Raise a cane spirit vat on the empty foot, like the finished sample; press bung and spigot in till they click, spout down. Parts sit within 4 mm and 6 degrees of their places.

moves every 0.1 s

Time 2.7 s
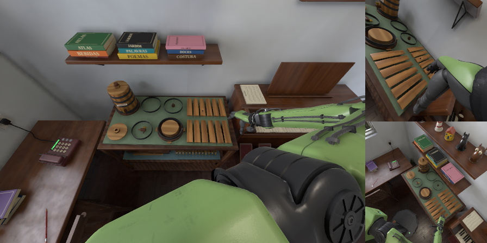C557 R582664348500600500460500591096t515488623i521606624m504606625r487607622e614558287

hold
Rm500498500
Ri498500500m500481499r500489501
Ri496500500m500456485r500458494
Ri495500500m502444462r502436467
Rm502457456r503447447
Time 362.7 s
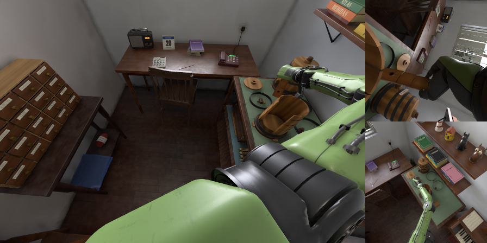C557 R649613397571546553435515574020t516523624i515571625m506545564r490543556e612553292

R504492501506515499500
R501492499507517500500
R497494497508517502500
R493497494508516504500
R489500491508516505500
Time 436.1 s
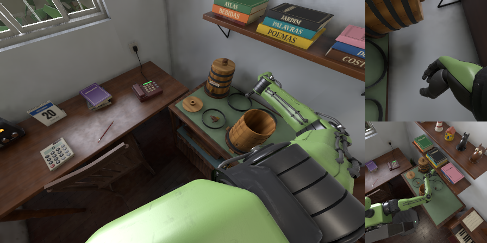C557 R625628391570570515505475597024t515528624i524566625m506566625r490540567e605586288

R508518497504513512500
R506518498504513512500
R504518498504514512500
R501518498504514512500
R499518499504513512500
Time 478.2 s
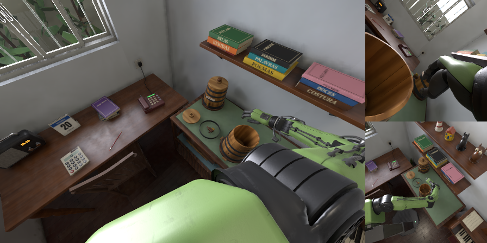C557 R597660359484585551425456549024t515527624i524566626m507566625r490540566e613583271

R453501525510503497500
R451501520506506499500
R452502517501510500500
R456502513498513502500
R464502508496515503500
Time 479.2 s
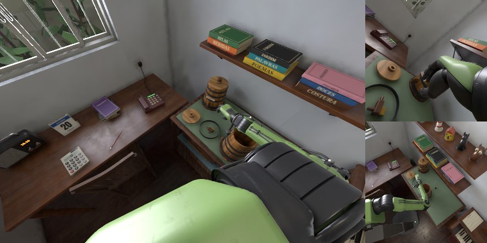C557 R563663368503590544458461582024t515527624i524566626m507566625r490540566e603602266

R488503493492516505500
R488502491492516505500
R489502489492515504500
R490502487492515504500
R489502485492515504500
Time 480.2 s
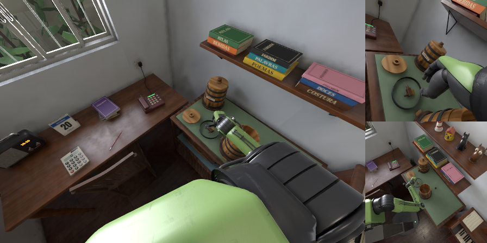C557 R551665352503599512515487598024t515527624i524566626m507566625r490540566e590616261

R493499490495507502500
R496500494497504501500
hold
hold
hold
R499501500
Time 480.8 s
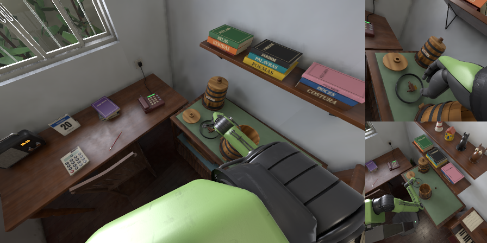C557 R549665349502600508521491597024t515527624i524566626m507566625r490540566e587618260

R499506500e500506500
R500512500e501513500
R500518500e501518500
R500523500e499521499
R500527500e498523499
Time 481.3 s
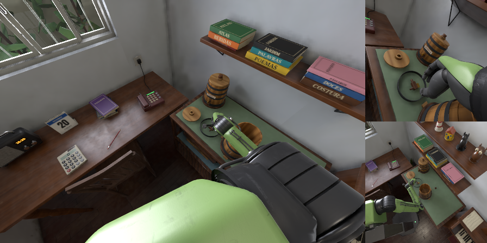C557 R549666349502600508521492598024t515527624i524566626m507566625r490540566e587617260

R499525500e499523499
R499523500e499522499
R499522499e500521500
R500522499e500521499
R500522500e500521500
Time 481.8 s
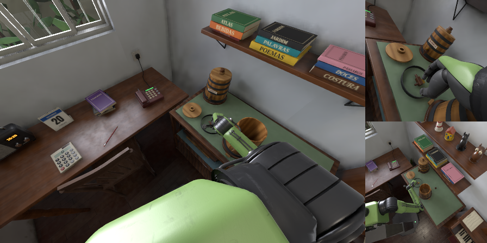C557 R549666349502600508520492598024t515527624i524566626m507566625r490540566e586617260

R499523500e500522500
R499521500e500522500
R499521500e500521500
R500522500e500521500
R500520500e501521500
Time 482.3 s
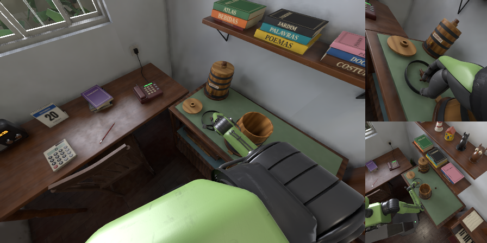C557 R549666349502600508520492598024t515527624i524566626m507566625r490540566e586617260

R500514500e502518501
R499506500e502510501
hold
R500500500
hold
hold
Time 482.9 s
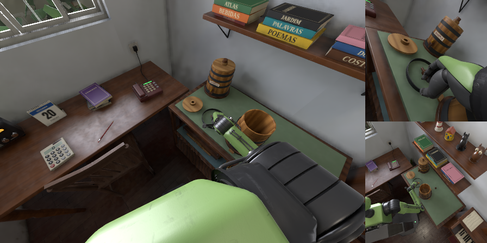C557 R549665349502600509521491597024t515527624i524566626m507566625r490540566e587618260

hold
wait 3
R503505500
R505510499
R505513499500498501500
R503515500501497501500
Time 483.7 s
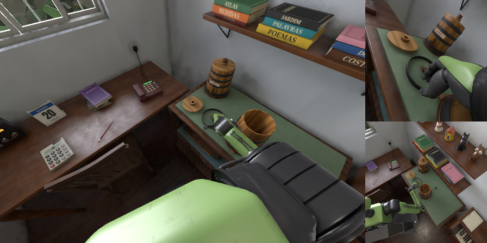C557 R550668349501600509520491598024t515527624i524566626m507566625r490540566e587618259

R502514500500497500500
R501512499500497500500
R501509500
R501506500500499500500
R500503500
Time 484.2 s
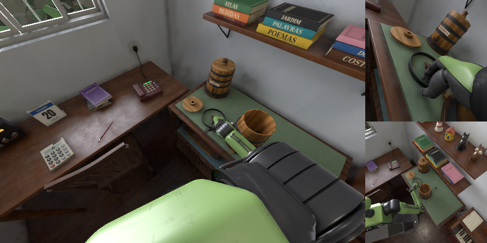C557 R551674349501600509515491598024t515527624i524566626m507566625r490540566e587618258

hold
R500500500
hold
Rt500505500i500495500m500496500
Rt500506500i500494500m500495500
Ri500494500m500495500
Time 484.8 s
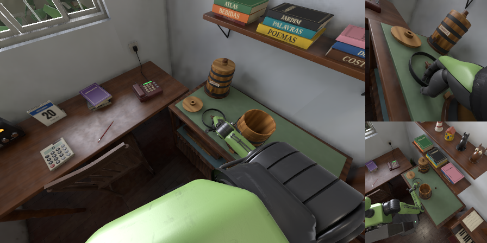C557 R551675349501600509515491598016t515532624i524562626m507563625r490540566e587618258

Rt500505500i500494500m500495500
Rt500504500i500494500m500495500
Rt500504500i500494500m500495500
Rt500505500i500493500m500495500
Rt500505500m500495500
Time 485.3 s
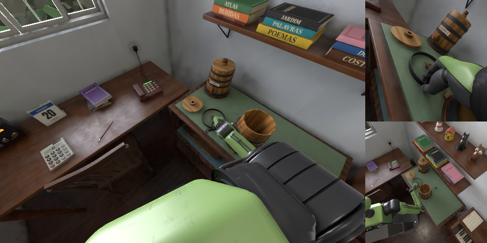C557 R551675349501600509515491598002t515538625i524554627m507555625r490540566e587618258

Rt500505500i500496499m500495500
Rt500502499i499495498m500499499
Rt502517493i497488496m499493496r500500499
Rt505532483i494481492m498486491r500500497
Rt507542474i493476488m498481488
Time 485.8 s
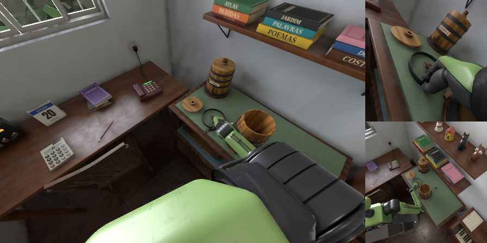C557 R551675349501600509515491598000t515540624i526551626m507552624r490540564e587618258

Rr500500497
Rt506541474i491477488m497481488r500500497
Rt507541475
Rt508541475r500500497
hold
Rr500501497
hold
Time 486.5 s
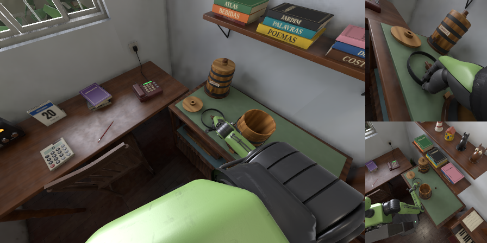C557 R551675349501600509515491598000t514541624i524550626m506552625r490541558e587618258

hold
R499496500r500501499e500497500
R499490500e500491500
R500484500e500484500
R500478500r500501499e501479500
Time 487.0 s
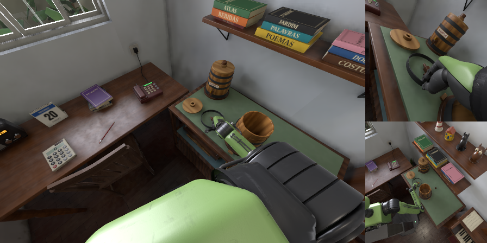C557 R551674349501600509515491598000t514541624i524550626m506553625r490542557e587619258

R500474499e502477500
R500473500e503476500
R500476500e501477501
R500476501m498479487e501478501
R500475501e502477501
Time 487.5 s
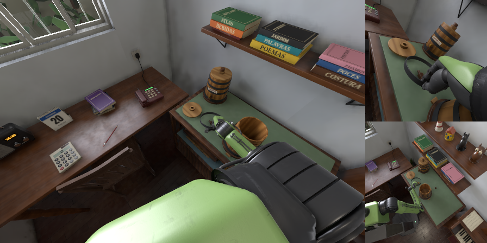C557 R551673349501600509515491598000t513541624i524550626m506553625r490543556e587619258

R501476501e502477500
R501477500e502477500
R501478500e501478500
R500477500e501478500
R500476501e502477501
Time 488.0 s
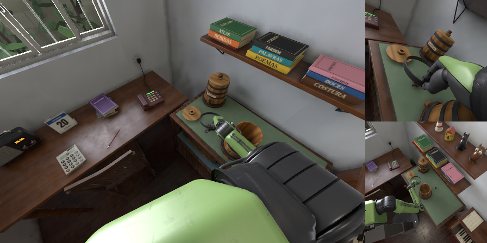C557 R551673349501600509515491598000t513541624i524550626m507554626r490543556e587619258

R501477501t510540475m497478486e501478500
R501482501e500479500
R501488500e499485500
hold
hold
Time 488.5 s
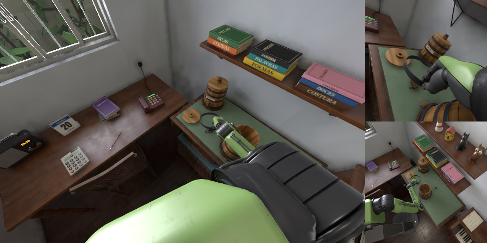C557 R551675349501600508515492598000t514541624i524550626m507554626r490543556e586618258

hold
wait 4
R500498501
hold
Rm497477485
hold
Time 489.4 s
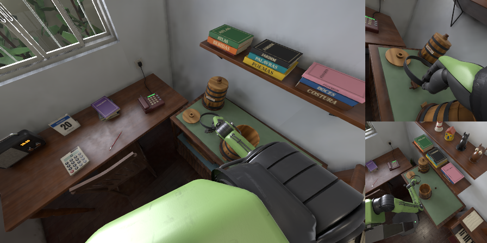C557 R551675349501600508515491598000t514541624i524550626m507554626r490543556e586618258

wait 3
R501498500501500500500
hold
hold
R500498501
hold
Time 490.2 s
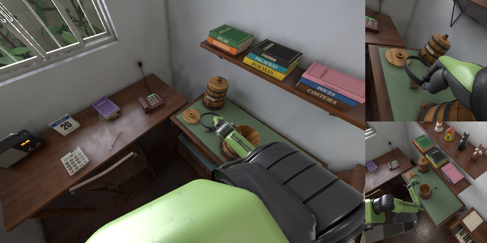C557 R551674349501600509515491598000t514541624i524550626m506554626r490543556e587618258

R501498502502498499500
R504498505503496499500
R507498509505494499500
R509498512508490498500
R511496515509487498500t511540476m498477484
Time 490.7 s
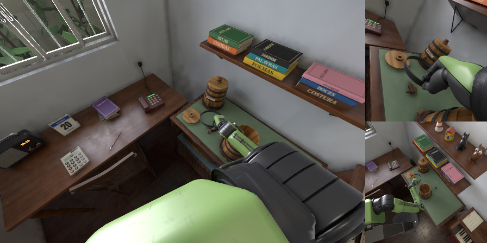C557 R554674353502599516505484599000t514541624i524550626m506553626r490543556e590616258

R513495516510486497500
R513493515510485497500
R512492514510485498500
R512491513510485499500
R512491511510484499500
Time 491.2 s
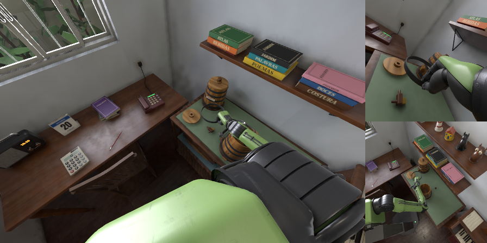C557 R561671361499594534477467591000t514541624i524550626m506553625r490543556e599607261

R512490509510484498500
R512488508509484499500
R513487505509484500500
R515487502508483501500
R517485498506483501500
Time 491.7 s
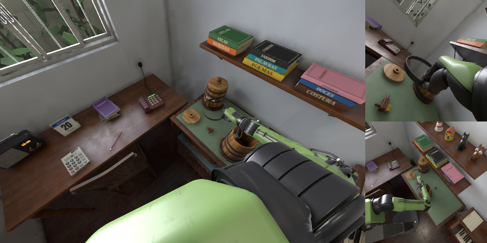C557 R568665364487588546449454573000t514541624i524550626m506553625r490543556e607596266

R521485495504482501500
R526483491502482502500
R530483486499482502500
R534483481497482501500
R538484477495483500500
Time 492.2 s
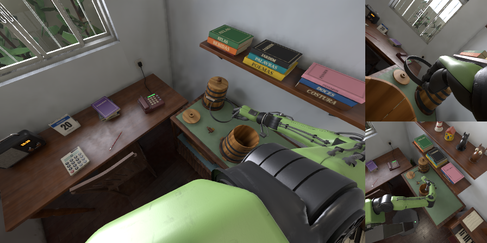C557 R583656357471587540429452551000t514541624i524550626m506554625r490543556e614580273

R540488472494486499500
R540495468494488498500
R536499464494491498500i492476488m498476484
R531500462494492499500
R526501462494494500500
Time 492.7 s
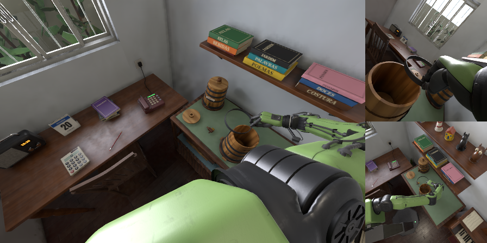C557 R603653339467591523418460540000t514541624i524550626m506553625r490543556e616571275

R521502466495496500500
R515503472496497500500
R510502478496498500500
R506500485497498500500
R504499491498499500500
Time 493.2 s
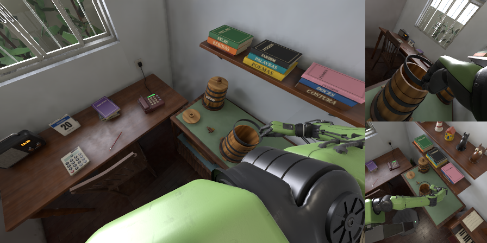C557 R611654325466593514415463538000t514540624i524550625m506553625r490543556e617570273

R501499496
hold
R499499499500500501500
hold
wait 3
R499500499
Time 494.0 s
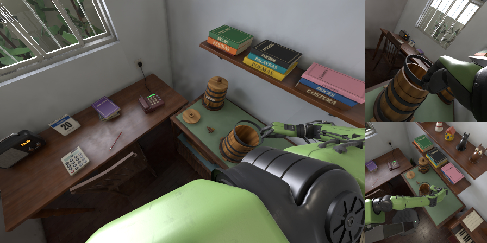C557 R612654324466593513415463538000t514540624i524549625m506553625r490543556e617570272

Rt512541475i492478488m498476483
R499500499
hold
hold
hold
hold
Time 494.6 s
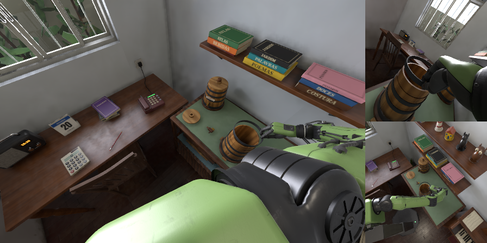C557 R611655324466593513415463538000t514541624i525550626m506553625r490543556e617570272

hold
R499499500499499499500
R499499501498498498500
R499500502498498498500
R498500502499498498500
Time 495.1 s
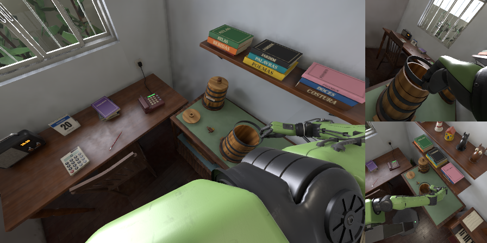C557 R611654324469594510413467537000t515541624i525550626m506553625r490543556e617567274

R498500502499498497500
R498500501498498496500
R498501500498498497500
R498502500499499497500
R498502500
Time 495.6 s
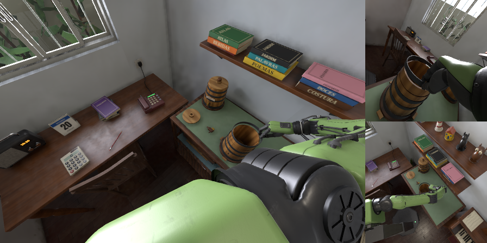C557 R611656325474596506410474535000t515541624i525550626m506553625r490543556e617565277

R499502500500500499500
R500503499500501499500
R499503498500502500500
R500503497500503500500
R501503497501503500500
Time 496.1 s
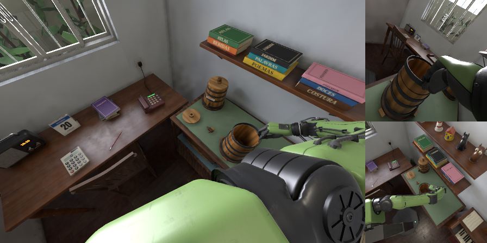C557 R611658324476597507411475538000t515541624i525550626m506553625r490543556e617565276

R501503497501503501500
R501503497501503502500
R501503497501504503500
R500503497501504503500
R500502498
